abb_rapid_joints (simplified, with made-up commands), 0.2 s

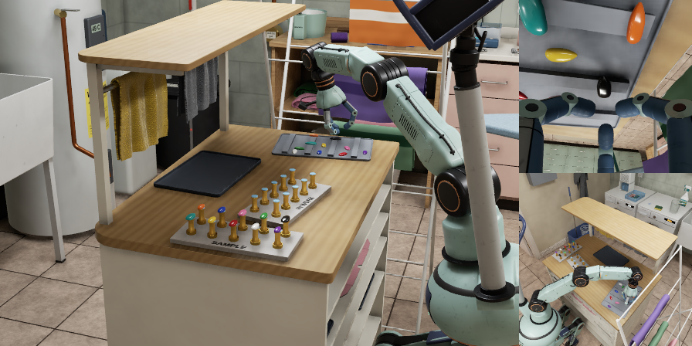R joints 45 41 46 -7 93 60, 386 -461 890, -32 -8 -94, -23 -96 16, 26, tips 0 -21 133, 18 11 133, -18 11 133. Torso joints 82. Base. Camera -60 1735 1600, 29 -89 -36, -95 -31 0
MoveAbsJ [45.3,41.2,46.5,-7.4,92.8,59.7], v10, fine, tool0;
g_MoveTo 25.5;
Set_thumb [0.0,-20.9,132.6];
Set_index [17.7,10.5,132.8];
Set_middle [-17.7,10.7,132.7];
Set_torso [82.5];
Set_base [0.0,0.0,0.0];

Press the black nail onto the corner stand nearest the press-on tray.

MoveAbsJ [45.1,41.0,49.0,-7.4,90.6,60.3], v80, fine, tool0;
Set_thumb [0.0,-21.1,132.7];
Set_index [18.1,10.6,132.4];
Set_middle [-18.1,11.2,132.7];
